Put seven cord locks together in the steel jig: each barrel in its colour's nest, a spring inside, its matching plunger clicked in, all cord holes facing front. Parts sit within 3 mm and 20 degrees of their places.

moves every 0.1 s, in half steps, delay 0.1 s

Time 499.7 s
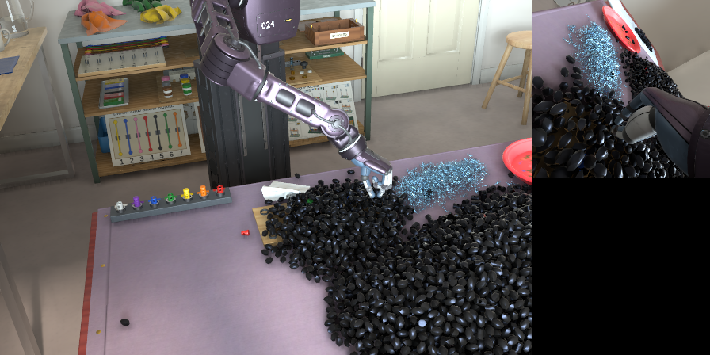C530 R548673530500599487600500495000t513530604i514547605m505537563r492534555l482533550e470593543

R499512502t500501500
R499512502
R501512503
R501512503t500493500i499507501
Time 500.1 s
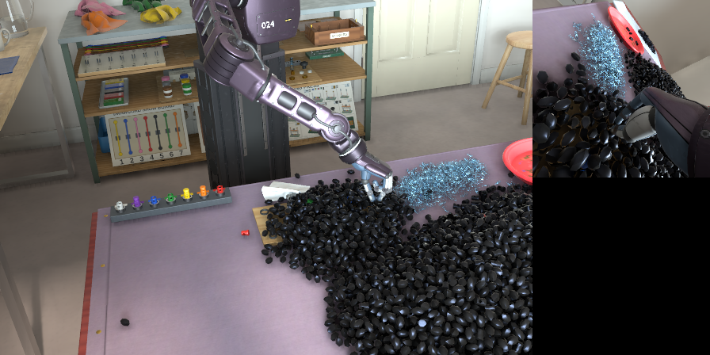C530 R548675530500599487600500496000t513532604i514547605m505537563r492534556l482533550e471594543

R499508502t500487500i499513500
R497504503t500485500i499511500
R495502502t500486500i499508500
R495502502t500490500
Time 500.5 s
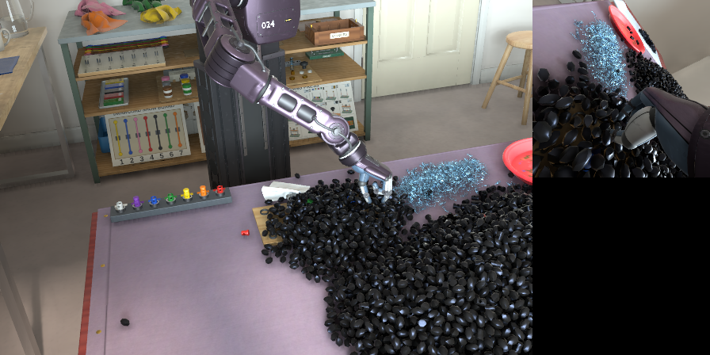C530 R547676530500599486600500496016t512519604i513559605m505537563r492534556l482533550e470595544

R497500501
Rt500504500i500496500
R500494500t500508501i500495500
R501488498t500511501i500494500
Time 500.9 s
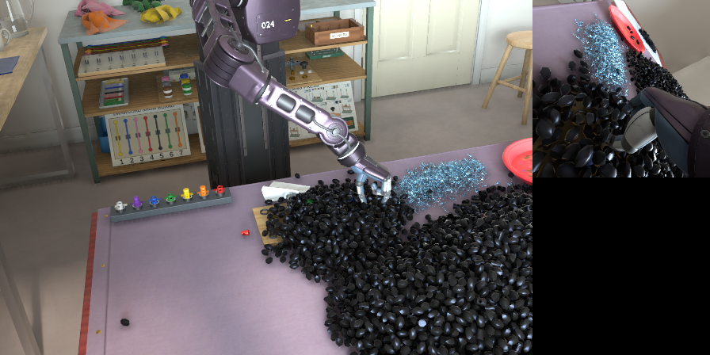C530 R547676530500599487600500496017t512518604i512557606m505537563r492534556l482533550e470594543

R499486497t500501500i500497500
R500486496t501502499i501495499m500500499r500500499l500500499
R500486496t500504500i500497500m500500499r499500500
R501486498t500504499i500497499r500500499
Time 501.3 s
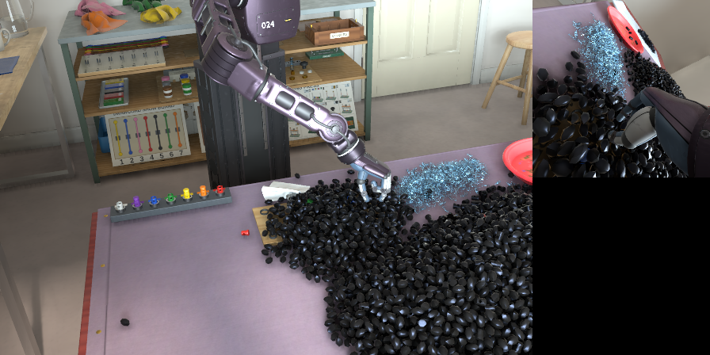C530 R547673529500599487600500496008t513524605i513552605m505537562r491534555l482533550e469592543

R500490500m500500499
Rt500501500i500499500m500500501r500500501l501500500
Rt500501500i500499500m499500500r500501500
Rm500500499r500500499l500500499
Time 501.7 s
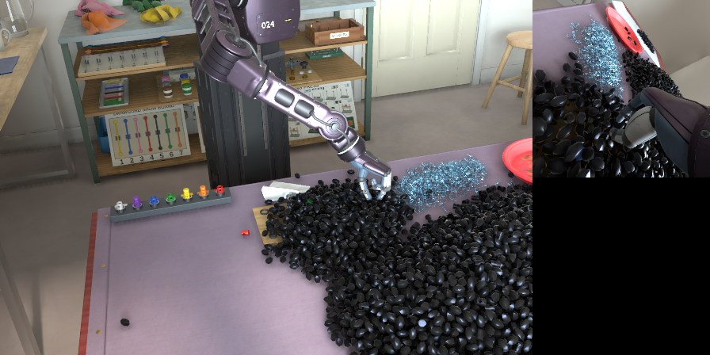C530 R547673529500599486600500496005t513526604i513551605m505537562r492534555l482533550e469592542

Rl500500499
Rt500501500l500500499
Rm500500499r500500499
hold
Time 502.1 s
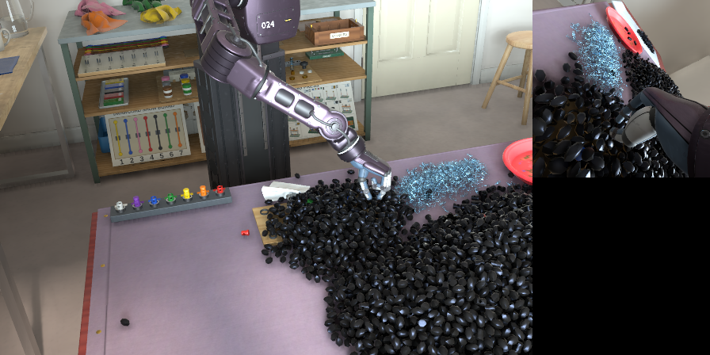C530 R547673529500599487600500496004t513527604i513550605m505537561r492534554l482533549e469592542

Ri500502501m500500502r500500502l500500501
Rm500500502r500500502
hold
Rl500500501
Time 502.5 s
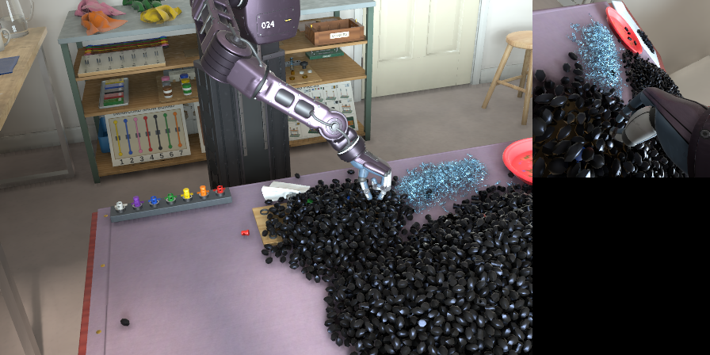C530 R547673529500599487600500496005t513527604i513552606m505537562r492533555l482533549e469592542

hold
hold
hold
hold
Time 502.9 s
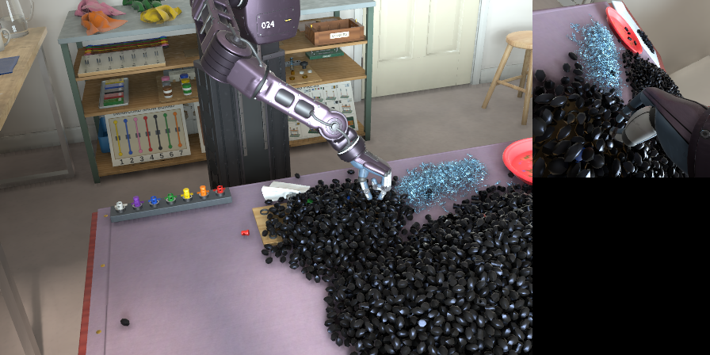C530 R547673529500599487600500496005t513527604i513552606m505537562r492534556l482533550e469592542

hold
hold
hold
hold
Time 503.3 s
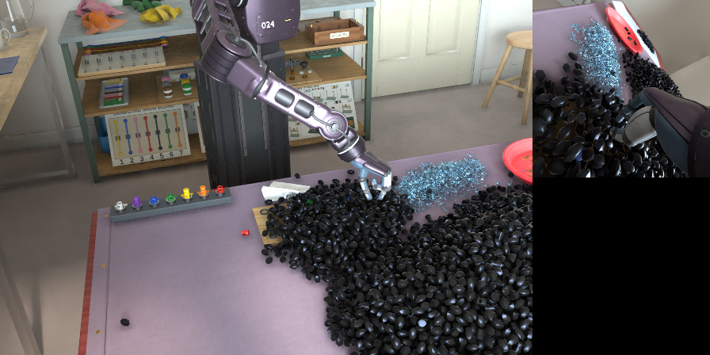C530 R547673529500599487600500496005t513527604i513552606m505537562r492534556l482533550e469592542

hold
hold
hold
hold
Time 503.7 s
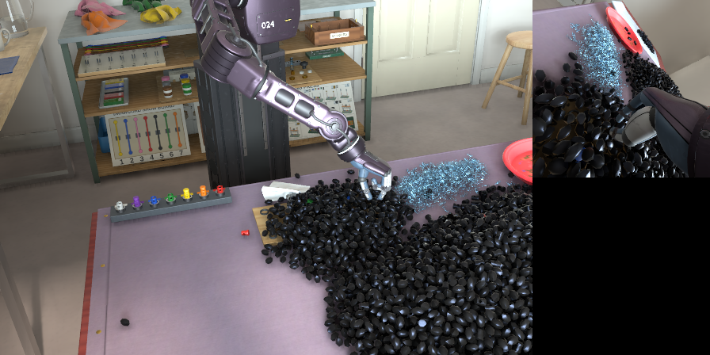C530 R547673529500599487600500496005t513527604i513552606m505537562r492534556l482533550e469592542

hold
hold
hold
hold
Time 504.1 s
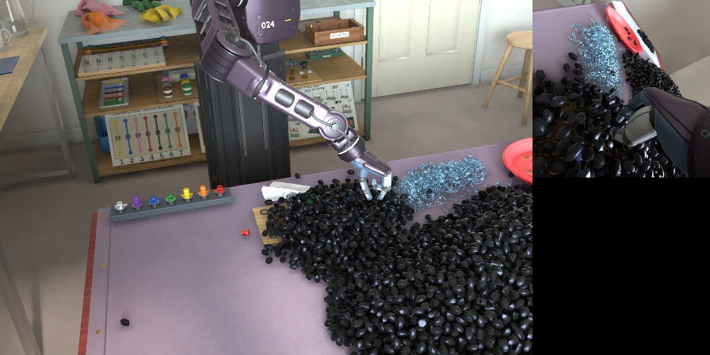C530 R547673529500599487600500496005t513527604i513552606m505537562r492534556l482533550e469592542

hold
hold
hold
hold
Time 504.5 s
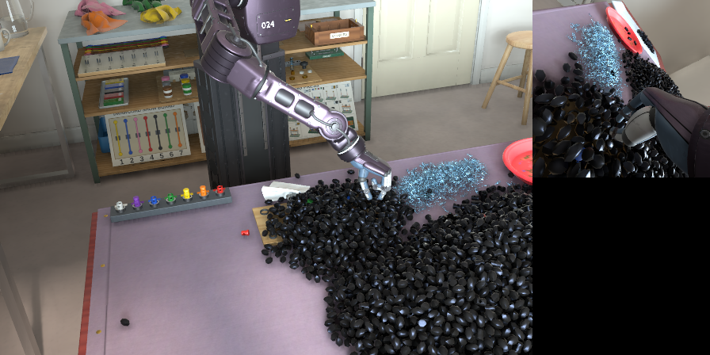C530 R547673529500599487600500496005t513527604i513552606m505537562r492534556l482533550e469592542

hold
hold
hold
R502504510511504500500i500497499
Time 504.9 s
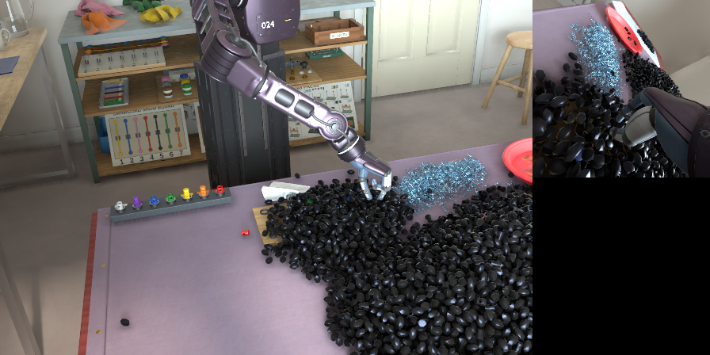C530 R547673529500599487600500496005t513527604i513552606m505537562r492534556l482533550e469592542

R502508516524510499500t500501500i500496499m500500499r500500499l501500499
R503510519531514498500i500497499m500499500
R501510518529512497500m500500499
R501512513519508497500m500500499r500500499l500500499
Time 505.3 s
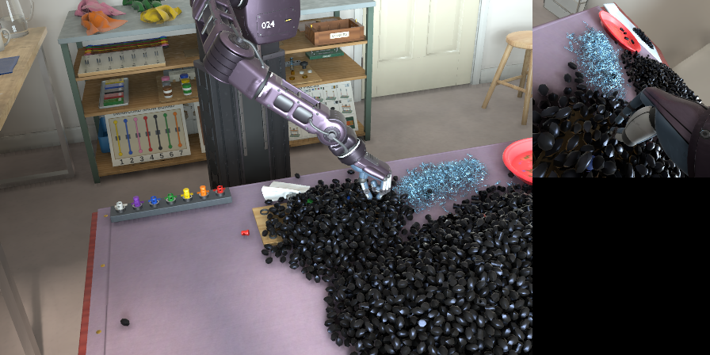C530 R547675532500600505599500488002t513528604i513548605m505536562r492534555l483533549e470594543

R499512506
R499510502m500500499r500501499
R499506497m500500499
R499506493
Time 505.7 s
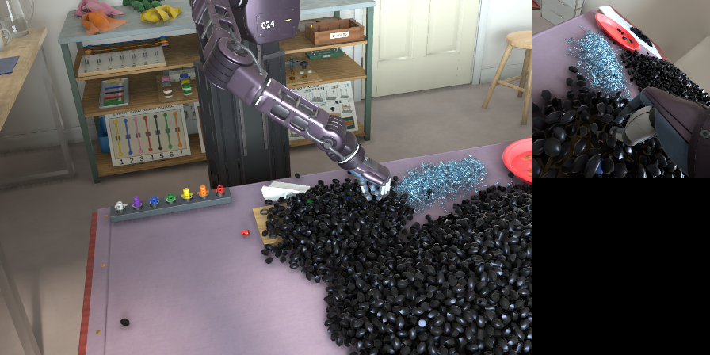C530 R547677533501600508599500487002t513528604i513548605m505537560r492534554l482533549e470596544

R499506491
R500504489
R499502487
R499502487
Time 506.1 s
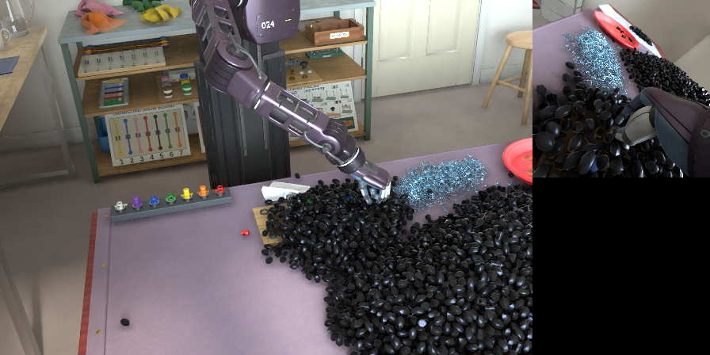C530 R547678530501600508599500487001t513528604i514547604m505537560r492534554l482533549e470599545

R499502487
R499504487
R499504487
R498506488
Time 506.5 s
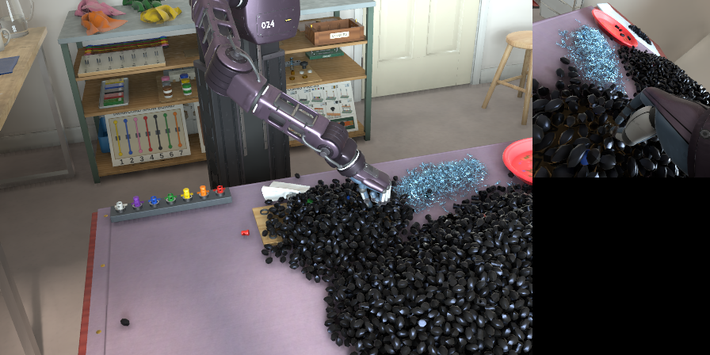C530 R546678527501600508599500487001t513529604i514547604m505537560r492534554l482533549e470601546

R498504488
R497502486
R498500484
R497500486
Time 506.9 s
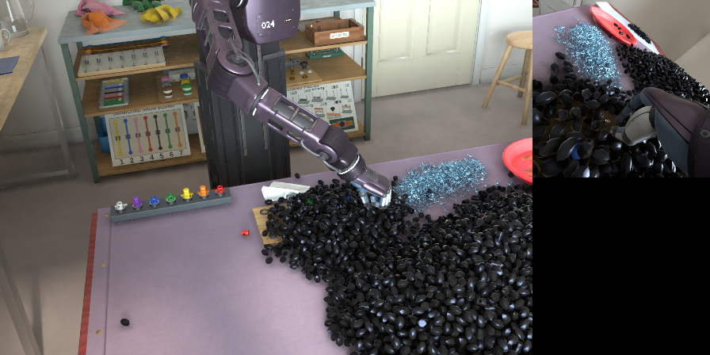C530 R546679524501600509599500487001t514529604i513548605m505537560r492534554l482533549e470603547

R499500487
R499500487
R499498487
R501488494
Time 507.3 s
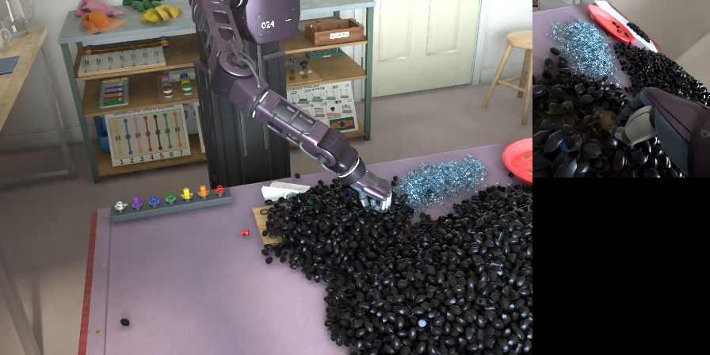C530 R546679521501600508599500487003t515528604i513549605m505537560r492534554l482533549e471604547

R500478500502500501500t498500500i500502501m500500501r500500501l500500501
R500478504509504499500t498499500i500503501m500500502
R501482509519510497500r500500501
R501486513524512495500r500500501l500500501
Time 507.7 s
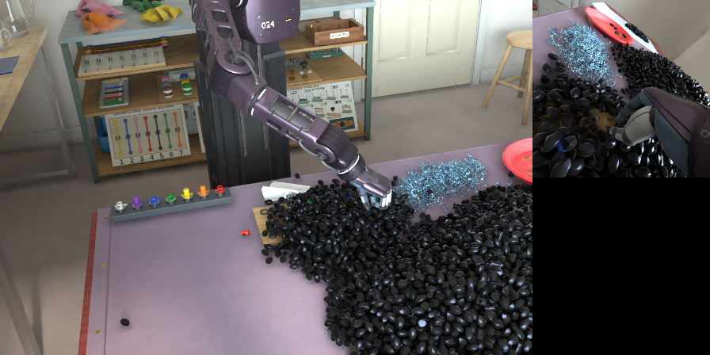C530 R546675522502599515599500483004t513527604i513551606m505537562r492534555l482533549e470602546

R499488513524512495500
R498488510524514495500
R499490508522514494500
R499492506514508497500
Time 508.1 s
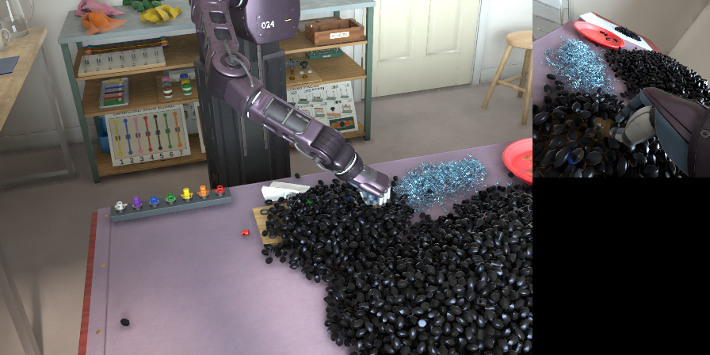C530 R546673524508595530597500474005t513527604i513551606m505537562r492534555l482533550e468604547

R500496504
hold
hold
hold
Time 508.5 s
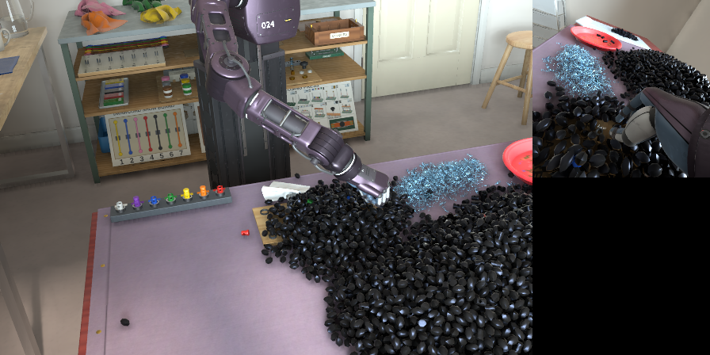C530 R546673524509594533596500473005t513527604i513551606m505537562r492534555l482533550e468604547

hold
hold
hold
hold
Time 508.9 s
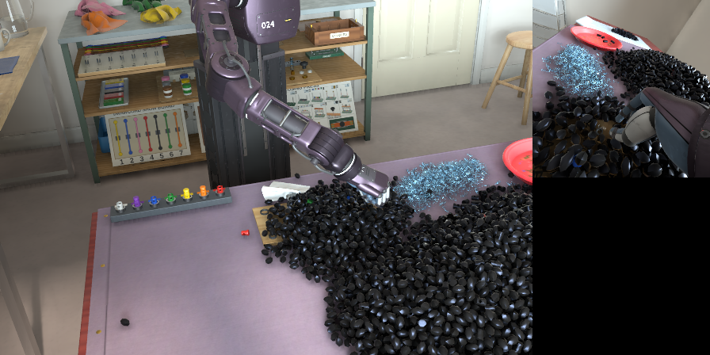C530 R546673524509594533596500473005t513527604i513551606m505537562r492534555l482533550e468604547

hold
hold
hold
hold
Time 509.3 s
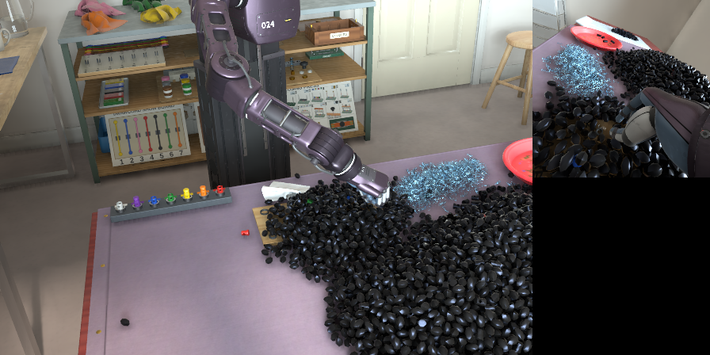C530 R546673524509594533596500473005t513527604i513551606m505537562r492534555l482533550e468604547

R506502507499498493500
R510506513498494484500
R511508515495492481500
R511508515495492481500
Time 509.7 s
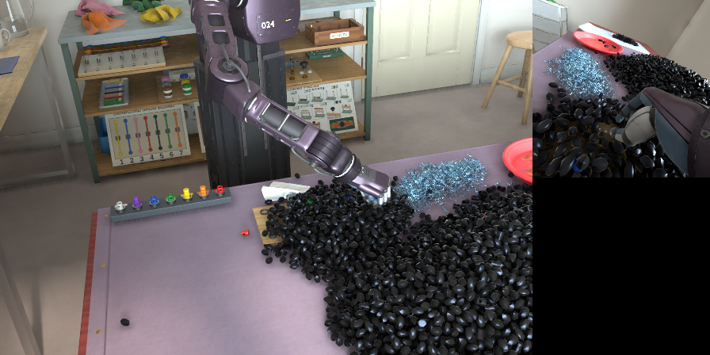C530 R547674526516594532597492477005t513527604i513551606m505537562r492534555l482533550e467607548

R511508515495492481500
R511508515497492481500
R507508509
R504508506500498496500
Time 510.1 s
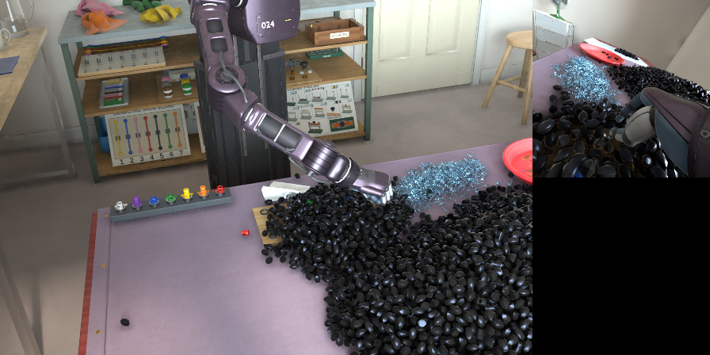C530 R549675528525592530596480482005t513527604i513551606m505537562r492534555l482533550e467613551

R501508503
R501508503
hold
hold
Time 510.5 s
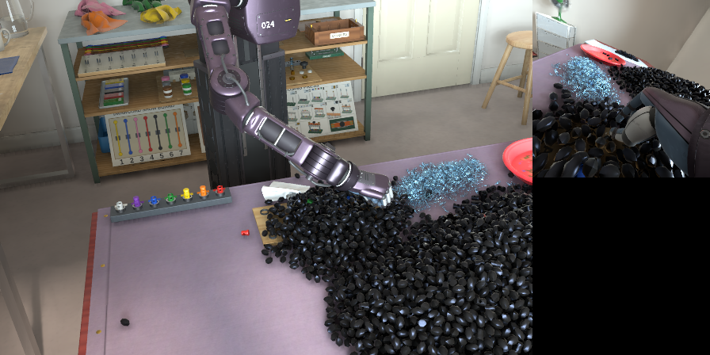C530 R550677528525592531596480482005t513527604i513551606m505537562r492534555l482533550e468614552

hold
hold
hold
hold
